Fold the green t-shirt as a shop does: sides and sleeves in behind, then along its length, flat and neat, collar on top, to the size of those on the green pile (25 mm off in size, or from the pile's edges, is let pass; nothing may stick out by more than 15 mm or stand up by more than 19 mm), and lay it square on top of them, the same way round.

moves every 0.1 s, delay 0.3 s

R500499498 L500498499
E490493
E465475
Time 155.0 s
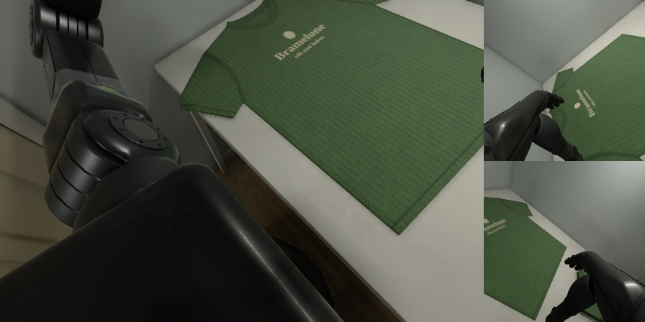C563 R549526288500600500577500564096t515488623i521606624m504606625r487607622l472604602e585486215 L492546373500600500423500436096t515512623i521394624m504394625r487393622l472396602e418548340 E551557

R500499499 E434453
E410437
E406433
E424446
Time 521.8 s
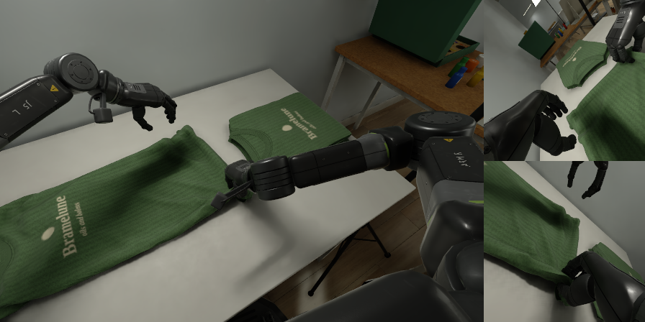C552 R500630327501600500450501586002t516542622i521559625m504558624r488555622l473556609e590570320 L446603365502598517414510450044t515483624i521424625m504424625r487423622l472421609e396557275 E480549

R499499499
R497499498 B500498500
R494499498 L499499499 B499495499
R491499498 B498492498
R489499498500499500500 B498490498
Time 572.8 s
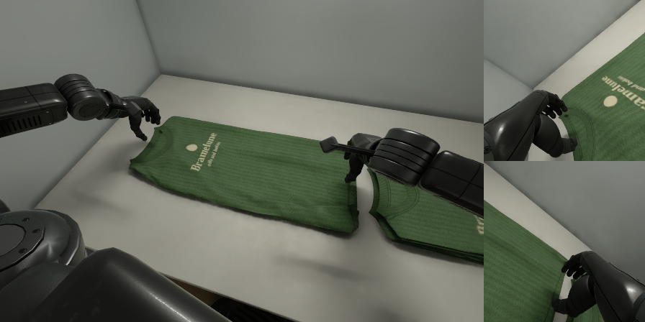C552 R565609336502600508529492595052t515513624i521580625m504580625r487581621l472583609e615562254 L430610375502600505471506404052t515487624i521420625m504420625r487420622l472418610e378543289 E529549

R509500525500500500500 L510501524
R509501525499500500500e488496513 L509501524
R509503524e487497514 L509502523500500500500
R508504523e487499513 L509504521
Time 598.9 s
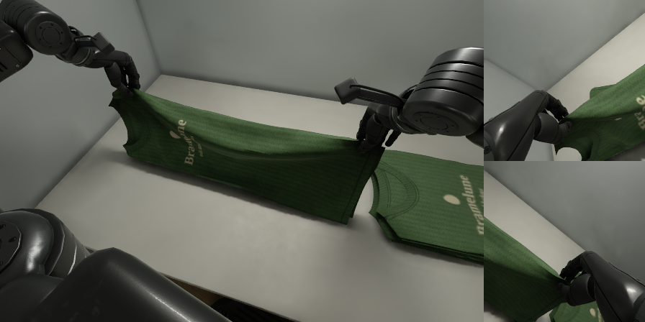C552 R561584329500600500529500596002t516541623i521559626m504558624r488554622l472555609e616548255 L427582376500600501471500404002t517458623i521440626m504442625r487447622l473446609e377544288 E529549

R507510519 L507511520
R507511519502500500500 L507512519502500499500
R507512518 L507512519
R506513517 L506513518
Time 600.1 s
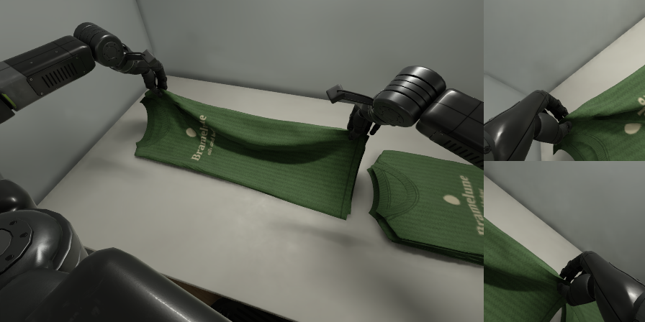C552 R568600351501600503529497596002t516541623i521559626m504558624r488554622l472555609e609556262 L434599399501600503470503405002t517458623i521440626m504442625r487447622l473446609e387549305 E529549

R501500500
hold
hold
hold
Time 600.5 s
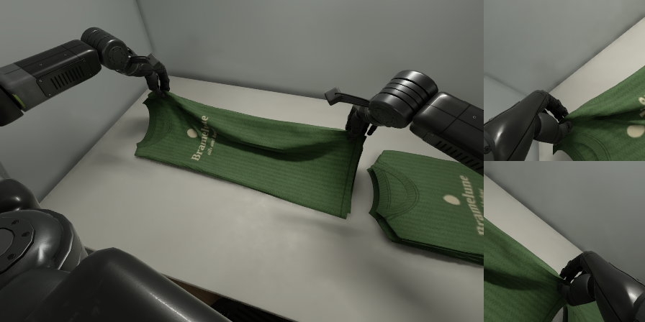C552 R568602353501600503529497596002t516541623i521559626m504558624r488554622l472555609e608557263 L435602401501600504471504404002t517458623i521440626m504442625r487447622l473446609e388551307 E529549

hold
R500498498 L500497498
hold
hold
R501498498
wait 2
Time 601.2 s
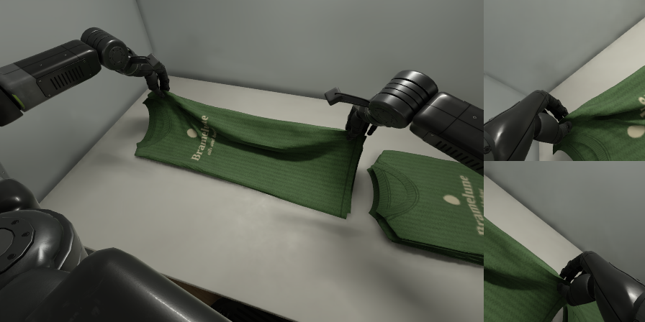C552 R568602353501600504529496596002t516541623i521559626m504558624r488554622l472555609e608557263 L434602401501600504471504404002t517458623i521440626m504442625r487447622l473446609e388550307 E529549

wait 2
R501501501 L501501500
R502504503 L502504502
R503508506 L503508506
R504511508 L503510509
R504514510 L504514510500501500500
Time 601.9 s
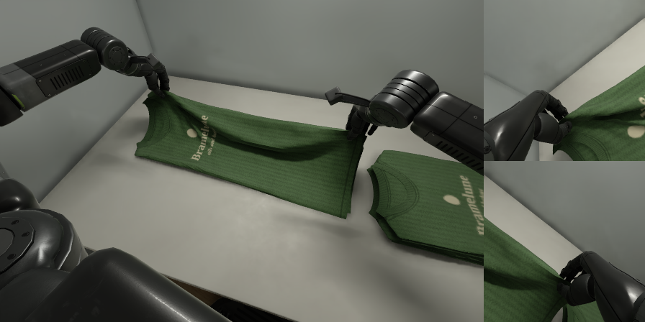C552 R568603354501600504529496596002t516541623i521559626m504558624r488554622l472555609e607558263 L435602401501600504471504404002t517458623i521440626m504442625r487447622l473446609e389551308 E529549

R504517510 L504517511
R504517510501500499500 L504519510
R504518510 L504518510e510504510
R504518509e492506506 L503518508
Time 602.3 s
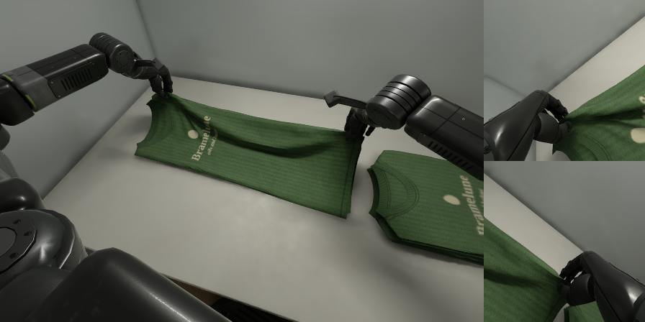C552 R570608358501600503529497596002t516541623i521559626m504558624r488554622l472555609e605561265 L436608405501600504470504405002t517458623i521440626m504442625r487447622l473446609e392553311 E529549

R504519508 L504517508
R503519507 L503519507
R502520506500500501500 L503519506
R503519505 L501519504500500501500
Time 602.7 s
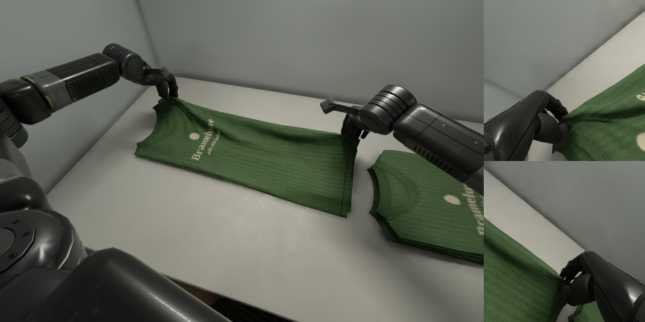C552 R571615362502600504529496596002t516541623i521559626m504558624r488554622l472555609e602563267 L437615409501600504470504405002t517458623i521440626m504442625r487447622l473446609e396555315 E529549

R502517504500500500500 L502518504
R501515502 L502515502
R501512501 L502511501500500500500
R501508500 L500508500
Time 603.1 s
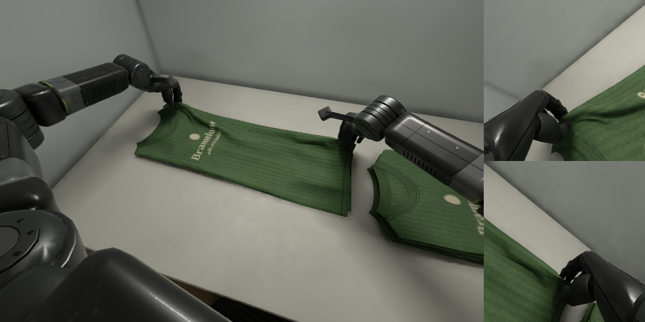C552 R572624365501600504529496596002t516541623i521559626m504558624r488554622l472555609e599568268 L438624412501600503470503405002t517458623i521440626m504442625r487447622l473446609e400558318 E529549

R500505500 L500505499
R500502499 L501501499
hold
hold
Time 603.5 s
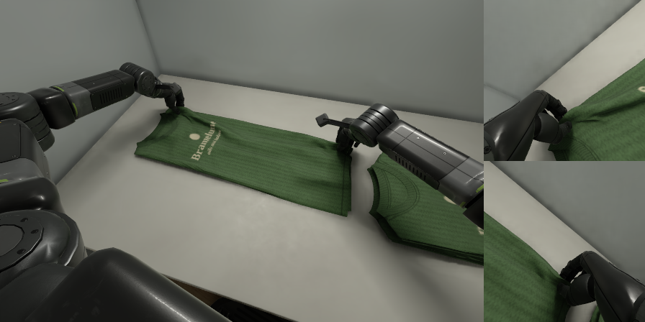C552 R572628366501600503529496596002t516541623i521559626m504558624r488554622l472555609e597570268 L438629413500600503470503405002t517458623i521440626m504442625r487447622l473446609e401560319 E529549

hold
hold
R501499501 L501499500
R502499503t500510496i499494497m500501499r500505500l499506501 L501499502t499491496i500507497m500500499r500494501l499493501
R501499504t499489501i500509500m500513501r500512500l499518501 L502498503t498512501i500491500m500487501r500481501l498486502
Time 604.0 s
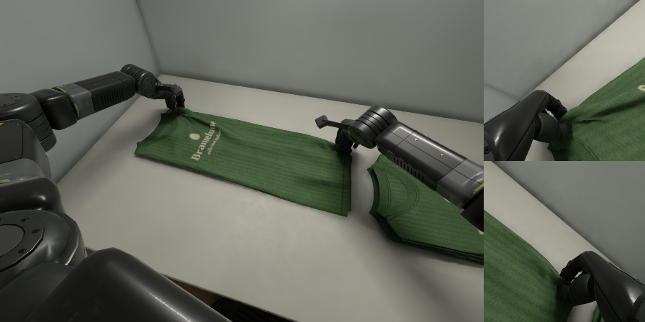C552 R572629366501600503529496596002t516541623i521559626m504558624r488554622l472555609e597570268 L438629413501600503470503405002t517458623i521440626m504442625r487447622l473446609e401560319 E529549

R501499503t499474502i500520500m500517501r500523500l500520501 L502498503t498527502i500481500m500483500r500478500l499476500
R502499502t499470502i500521500m500517501r500518499l501520499 L502498503500500500500t498530502i500479500m500484500r501484499
R502498502t499478501m500513500l501513499 L502498503t499521501m500488500r501490499l501489499
R501498502t500492500i500505500m500507500r500507499 L502498502t500508500i500495500m500493500r500493500l501493499
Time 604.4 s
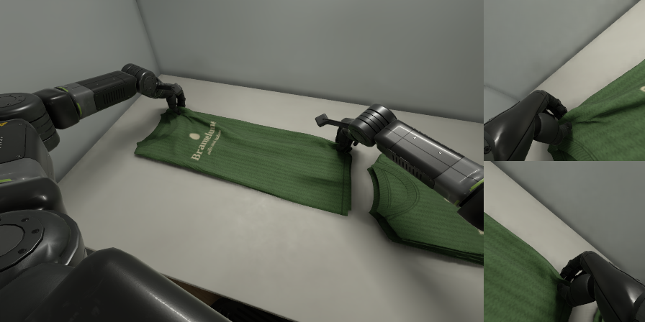C552 R573629367501600503529496596020t516533624i521567625m504568625r487566623l471570611e596570269 L439629415501600503470503405020t516467624i521433626m504432626r487432623l471432611e403561320 E529549

R501498503499500500500t500499500l500503499 L502498502
R501499502 L501498502i500501500
R501498502 L501498502
R502499501 L501498501
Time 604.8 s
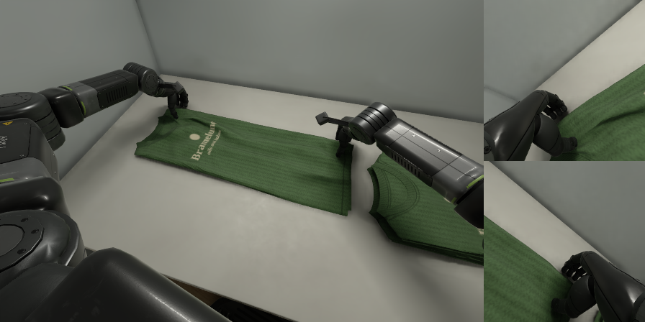C552 R573629369501600503529497596053t515513625i521581626m504580625r487580621l472582610e594570270 L439629416501600503470503405053t515487625i521419626m504420625r488420622l472419610e404561321 E529549

R501499501 L502498501
R501499501 L501498501
R501499502 L501498501
L501498501
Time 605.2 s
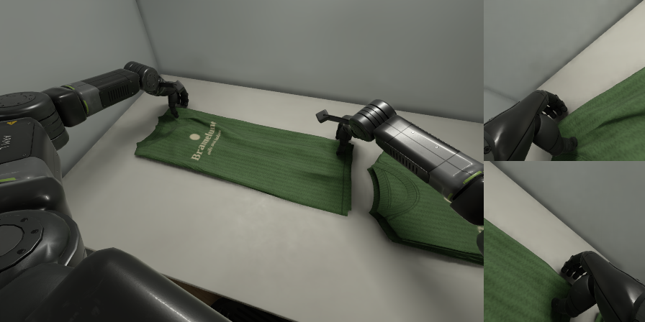C552 R574629370501600502529497596052t515513625i521580626m504580625r487581621l472583609e593570271 L440629417501600503470503405052t515487625i521420626m504419625r487420622l472418609e405561322 E529549

R501498501 L502498501
R501495501 L501495501500499500500
R501491501 L501491501
R501486500 L501485501
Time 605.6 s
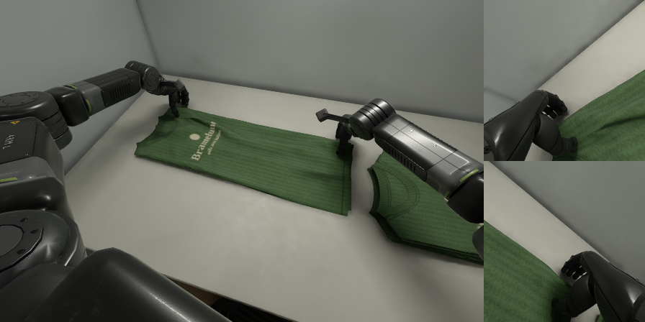C552 R574629371501600502529497596052t515513625i521580626m504580625r487581621l472583609e592570271 L440629418501600503470503405052t515487625i521420626m504419625r487420622l472418609e406562322 E529549

R501482500e501489502 L501481500
R501480500e501487502 L501479500
R501480500 L501479499500501500500
R499482498500497501500 L501481498500504500500
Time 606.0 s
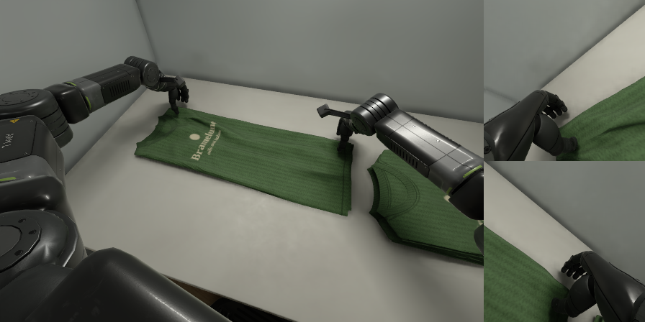C552 R574625372501600502529497596052t515513625i521580626m504580625r487581621l472583609e592567272 L440625419501600503471503404052t515487625i521420626m504419625r487420622l472418609e406560323 E529549

R497483496500494501500 L503482496499507500500
R494483493499492500500 L505483494499508500500
R491483491499491500500 L508483492499508500500
R488483489499491500500 L509483489500508501500
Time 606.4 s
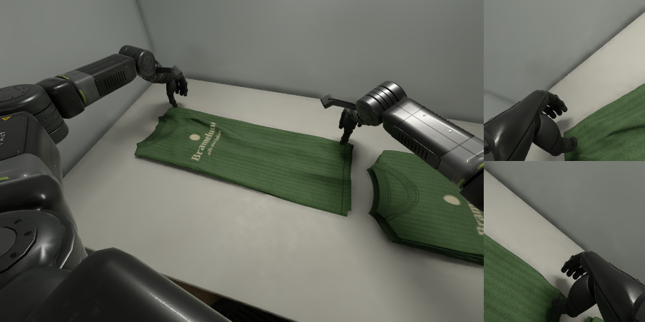C552 R574618372500600502525497597052t515513625i521580626m504580625r487581621l472583609e595564272 L441618419501600502467502406052t515487625i521420626m504419625r487420622l472418609e405558322 E529549

R485484487499491501500 L511483488500509501500
R482484485499492501500 L513483486499509500500
R481485483499492500500 L515484484499509500500
R479484481499491500500e507492497 L516484482499508500500
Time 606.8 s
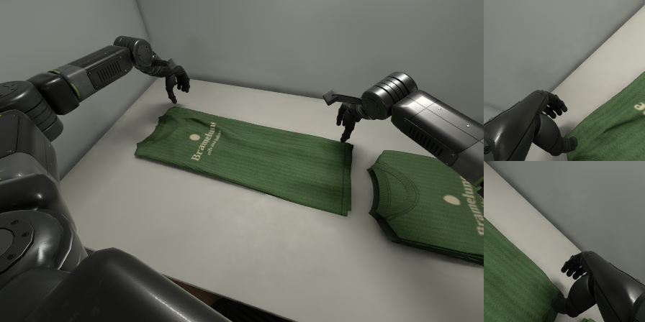C552 R569612368500600501513499599052t515513625i521580626m504580625r487581621l472583609e598561270 L444612416500600502456502410052t515487625i521420626m504419625r487420622l472418609e403557321 E529549

R479485481499492500500e507491497 L515485483499508500500e496493496
R486490487 L510489488
R494496494500498501500 L505495494
hold
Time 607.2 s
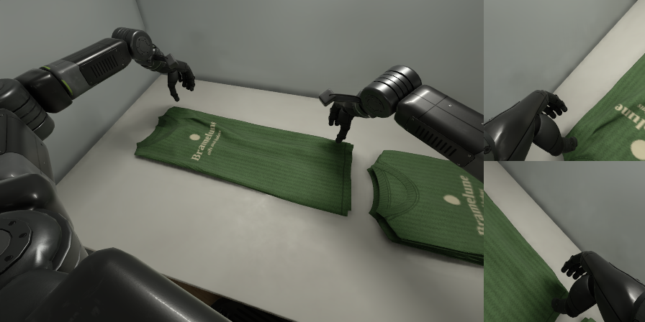C552 R561606361500600500502500600052t515513625i521580626m504580625r487581621l472583609e601558268 L450606409500600500445500416052t515487625i521420626m504419625r487420622l472418609e401554320 E529549

hold
R501498499500500500500
R497498498500499500500t500496500i500504500m500504500r500504500l501502501 L503498497500501500500t500504500i500496500m500496500r500495500l500495500
R491498498500497500500 L507498495501503500500
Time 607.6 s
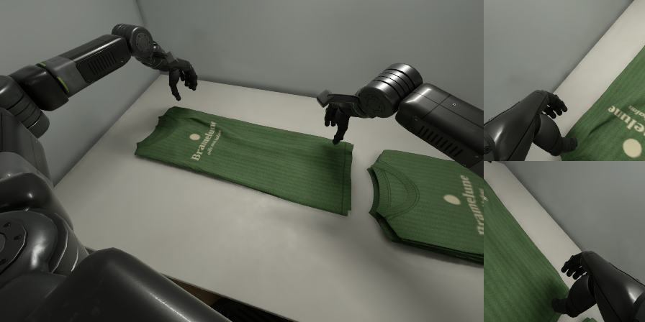C552 R559605360500600500500500600052t515513625i521580626m504580625r487581621l472583609e602558268 L451605408500600500444500417052t515487625i521420626m504419625r487420622l472418609e401554320 E529549

R482499497500495499500l501502500 L513499493501506500500i500496500
R475500496501493499500l500502500 L519499491501508501500
R467500494501490499500 L525499489501511501500
R461500493501488499500 L530499486502513500500
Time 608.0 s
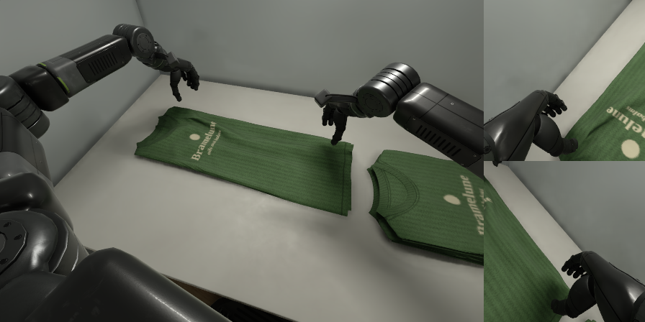C552 R556605360500600500496500600059t515510625i521584626m504584625r487584621l473585610e600558269 L454605407500600501441501419059t515491625i521416626m504416625r487415622l472413609e401554320 E529549

R457500493501486499500 L532500485502514500500
R456501493501485499500 L532500485502515500500
R458502493501485500500e483500510 L530501486502515501500
R460502493501486500500 L530501485502516500500
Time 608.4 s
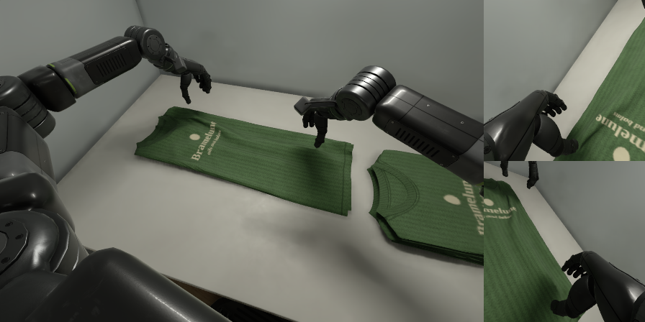C552 R540605358502600501480499598060t515509625i521584626m504584625r487585621l473587610e596559272 L465605403500600503428502431060t515491625i521416626m504416625r487415622l472413609e403555321 E529549

R464502494502486499500 L528502486502515500500
R464503494501486499500 L528502487502515500500
R466503494501486499500 L527502488502515501500
R468502494501486499500 L525502488502515500500
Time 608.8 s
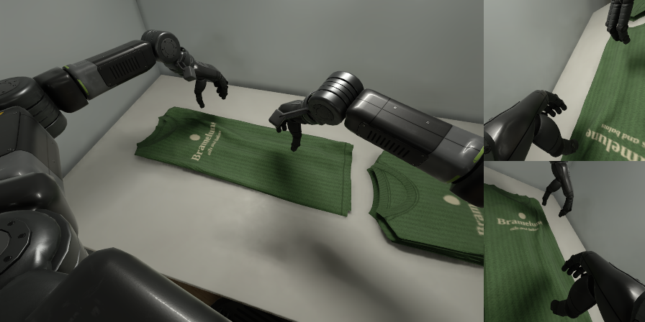C552 R524607355502600503461498592060t515509625i521584626m504584625r487585621l473587610e589560276 L477607398500600505415503448060t515491625i521416626m504416625r487415622l472413609e407557324 E529549

R470503494501486499500 L523503488501515500500e512502507
R472504494502486499500 L522503489501515500500
R474504495502486500500 L521503490502515501500
R476505495501485499500 L520504490502515501500
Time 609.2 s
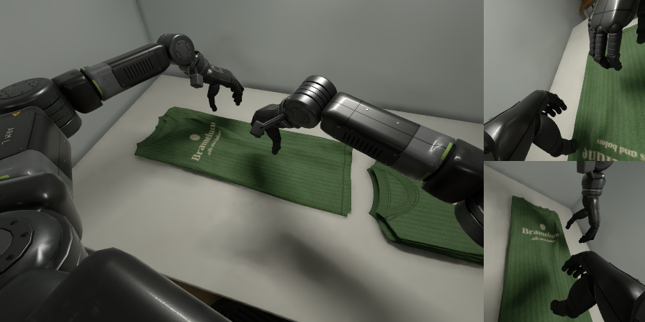C552 R511608354504600505443498582060t515509625i521584626m504584625r487585621l473587610e582561279 L487608393501600508406503467060t515491625i521416626m504416625r487415622l472413609e411558326 E529549

R478505496501485499500 L518505491502515500500
R480505496501486499500 L516505492502515500500
R483505496501486499500 L515505492502515500500
R485505496501486499500 L513505493502515501500
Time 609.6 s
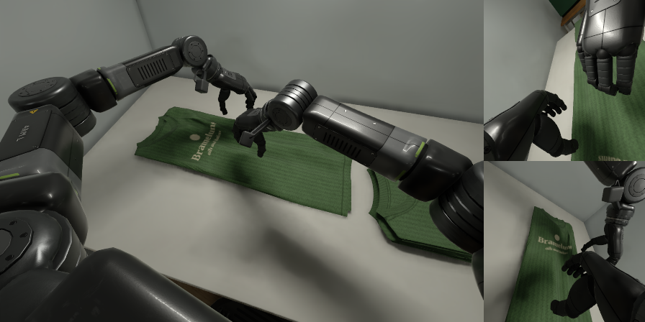C552 R502611352504600507429498571060t515509625i521584626m504584625r487585621l473587610e577563280 L494610390501600510401503485060t515491625i521416626m504416625r487415622l472413609e416560329 E529549

R488506496501486500500 L511505494502515500500
R490506496501486500500 L511505494502515500500
R493506497502486499500e489503503 L509506495502515500500
R494507497502485499500 L507506496502515501500
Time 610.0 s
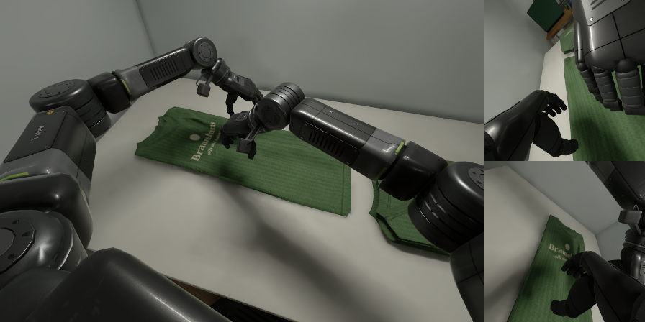C552 R494614351503600509415498553060t515509625i521584626m504584625r487585621l473587610e570566282 L500613388504599512400503509060t515491625i521416626m504416625r487415622l472413609e422563331 E529549

R497507498501488499500 L505507497501513501500
R499508498500492499500 L504507497501508500500
R500509499 L504510497501504500500
R501512499 L502512497e504503501
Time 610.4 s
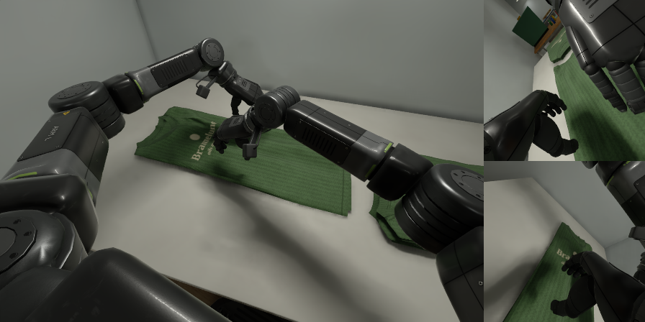C552 R491617351503599511407498536060t515509625i521584626m504584625r487585621l473587610e567567282 L503616387506599513404502529060t515491625i521416626m504416625r487415622l472413609e428565333 E529549

R501514498 L502514498e503503500
R503516498 L502516499
R503516498 L502517498
R503514498 L502515498
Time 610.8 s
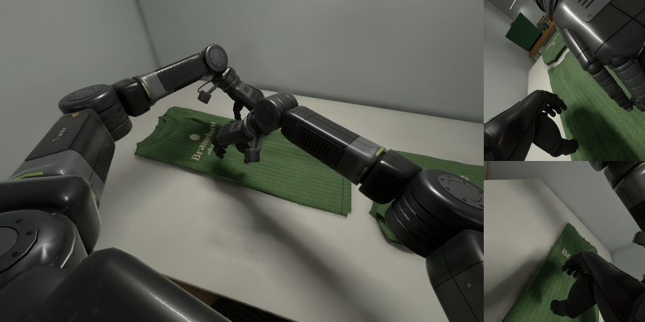C552 R491622351503599511406499533060t515509625i521584626m504584625r487585621l473587610e565570282 L504621386506599514406502533060t515491625i521416626m504416625r487415622l472413609e430566333 E529549

R503511498 L501511498
R503508497 L500507499
R502504498 L500504499
hold
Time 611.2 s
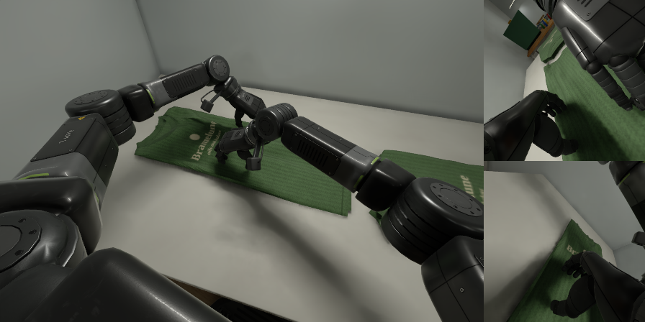C552 R492628350503599511406499533060t515509625i521584626m504584625r487585621l473587610e565573280 L505628386506599514406502533060t515491625i521416626m504416625r487415622l472413609e431569333 E529549

R500499499
hold
hold
L501499499
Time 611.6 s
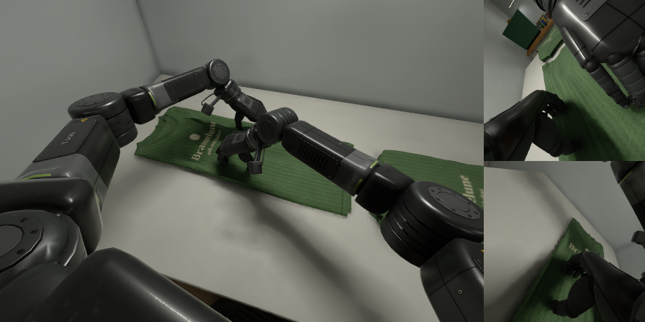C552 R493629350503599511406499533060t515509625i521584626m504584625r487585621l473587610e565574280 L505629386506599514406502533060t515491625i521416626m504416625r487415622l472413609e431570332 E529549

R501500499 L501501499
R501502499 L501502499
R501503499 L500503499
R500503499 L500503499
R500503499 L501504499
R500503499 L501504500
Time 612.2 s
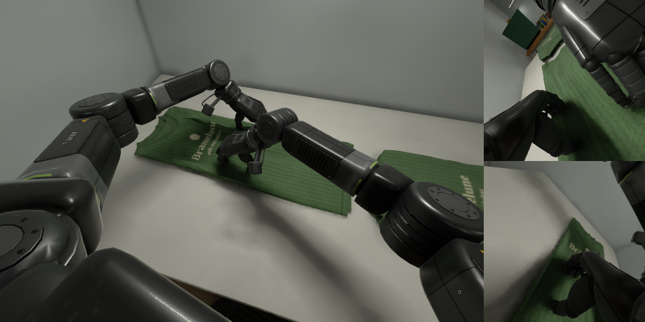C552 R493630350503599511406499533060t515509625i521584626m504584625r487585621l473587610e565575280 L505630386506599514406502533060t515491625i521416626m504416625r487415622l472413609e432570332 E529549

R501503499 L500504500
Lt499499499
hold
hold
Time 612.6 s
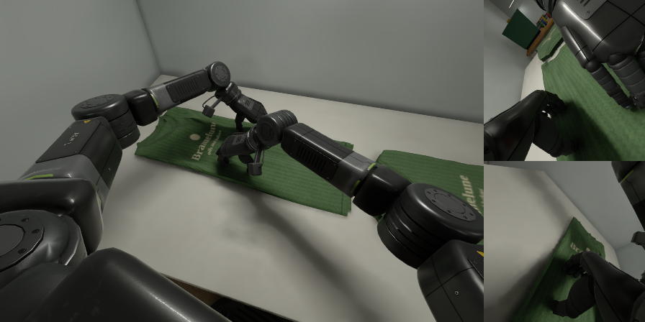C552 R493631351503599511406499533060t515509625i521584626m504584625r487585621l473587610e564575281 L505631387507599514406502533061t515492625i521416625m504416625r487415622l472413609e433571333 E529549

R501503499
Rm500501500 L500504499
hold
Lt500499501i501500500
Lt500498501
Rt500501499i500501499
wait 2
Rt501501500
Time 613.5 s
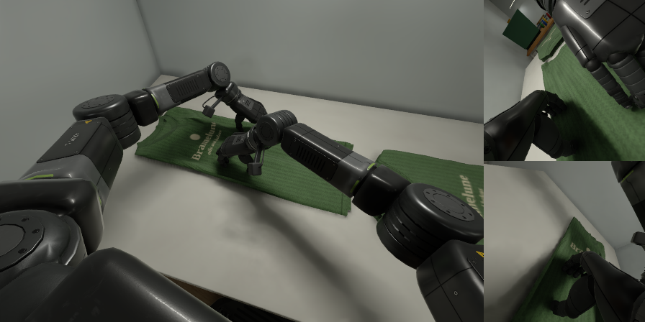C552 R493631351503599511406499533061t515509624i521584625m504584625r487585621l473587610e564575281 L505631387507599514405502533061t515491624i521416625m504416625r487415622l472413609e433571333 E529549

Rt500503501i500498501m500499500r500495500l500496500 Lt500499500r500504500l501505500
R501503500t501513500i500493501m500497500r500494500l500494500 Lt501490500i499505500m500503500r500506500l501507500
Rt501523498i500488500m500494499 Lt501480498i499511499m500506499
Rt502529496i500485499m500493499r500497500l500497499 Lt502472496i499515499m500508499r500504500
Rt502521496i500487498m500493499r500495500l500496500 Lt502475495i500515498m500508498r500505500l500504500
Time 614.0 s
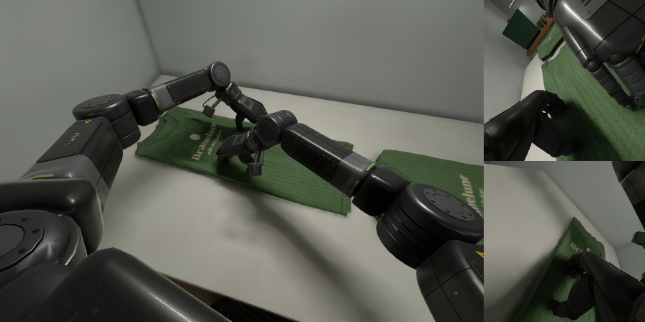C552 R493631351503599511406499533059t515510624i521584625m504584625r487581621l473583610e564575281 L505631387507599514405502533060t515491625i521416625m504416625r487418622l473417609e433571333 E529549

R501503498t501508499i500491499m500494500r500492500l500493500 Lt502488497i500510499m500508499r500508500l500507500
Rt500499501i500496500r500494500 L499503499t500499500i500505500m500505500
Rt499490503i500501501m500500501r500499500l500499500 Lt499509502i500499501m500500501r500502500l500501500
Rt499484503i500506501m500503501r500505500l500504500 Lt499516503i501494501m500496501r500496500l500496500
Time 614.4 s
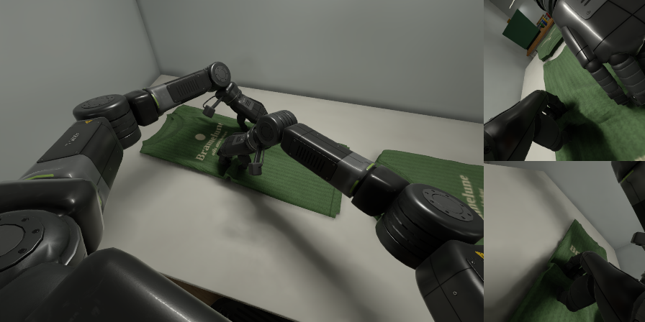C552 R493631351502599511406498533022t516536621i521571624m504575624r487575621l473577609e564576280 L506631387507599514406502533021t516464621i520430624m504426624r487424622l473423609e433571333 E529549

Rt499483502i500507501m500504501l500505500 Lt499517503i501492501m500495501r500494500l500494500
Rt500484502i500508501r500504500 Lt500515502i501491501
Rt500487501i501507501m500502500 Lt500511501i501492501
Rt501489501m500502500 Lt500508501i501493501
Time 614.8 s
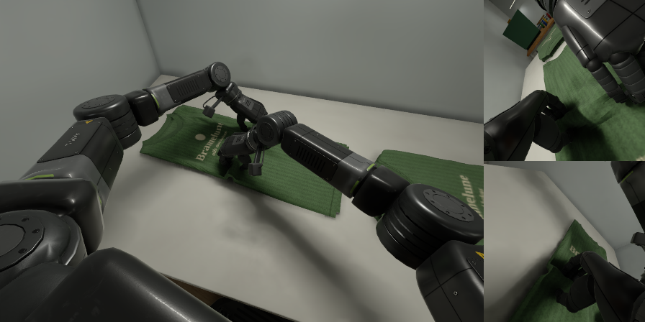C552 R493631351502599512406498533035t515525623i521573625m504576625r487576621l473578610e564576280 L506631387507599514406502533035t515477623i521428624m504425625r487424622l473422609e433571333 E529549

Ri501505500m500501500 L499504499t500506501i501494501
Rt502494500
Rt502496500 Lt501502500i500495501
Rt501504500i500496500m500495500r500496500l500497500 Lt501495499i500503500m500504500r500504500l500504500
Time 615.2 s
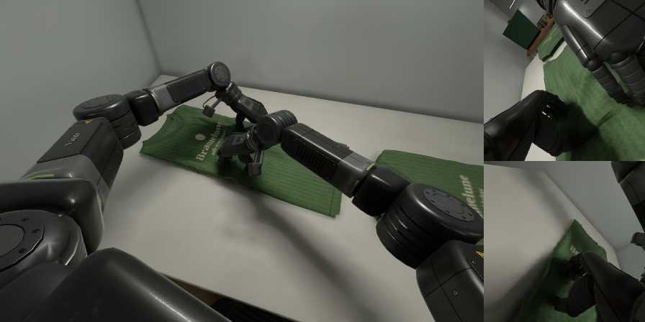C552 R493631351503599512406499533049t514514624i521577625m504578625r487578621l473579610e564575281 L506631387507599514406502533048t514486625i521423625m504423625r487422622l473420609e433571333 E529549

Rt501505500 Li500504500
Rt501506500i500495500 Lt501494500
Lt500495500i500504500
Rt501505500 Lt501492499i500505499m500502499r500505500l500505500
R501503499m500499500r500498500l500497500 L498505499t502482497i500510499m500505499
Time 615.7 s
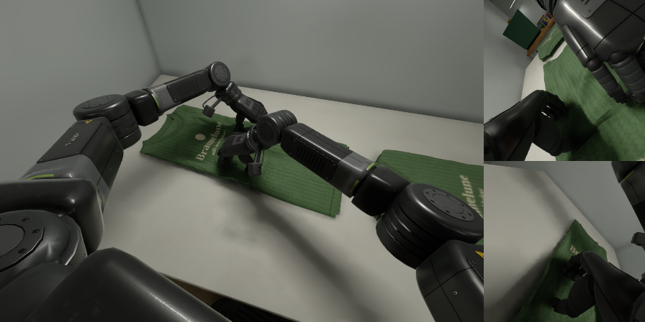C552 R493631351503599511406499533046t514514624i521576625m504575625r487574621l473577610e564575281 L506631387507599514406502533044t515484624i521423625m504426625r487425622l473423609e433571333 E529549

Rt502514498i500494499m500496499r500495500l500494500 Lt502475493i500514497m500508498r500505500l500505500
Rt502523495i500488498m500493498r500495500 Lt502481495i500512498r500504500l500504500
Rt503525494i499487498m500492498r500495500l500496500 Lt500494499i500507499m500505500r500505500l500505500
Rt501513497i500491499m500494499r500495500l500496500 Lt500504503i500502501r500505500l500505500
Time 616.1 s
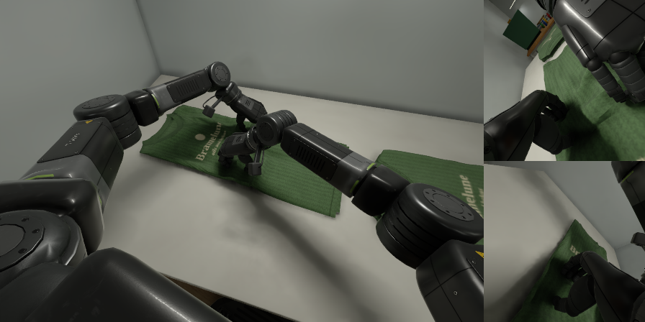C552 R493631351503599511406499533042t514517624i521574625m504574625r487573621l473575610e564575281 L506631387507599514406502533028t515472623i521429625m504430624r487430622l473428609e433571333 E529549

Rt501509498i500492499m500494500r500495500l500495500 L498504499t500506503r500505500l500505500
R502503499t500503500i500494499r500495500l500494500 Lt500505502m500502501r500504499l500504500
Rt500499501i500497500r500495500l500495500 Lt500504502r500504499l500504500
Rt500497502m500497500r500495500l500495500 L498505499t500504502i500500501
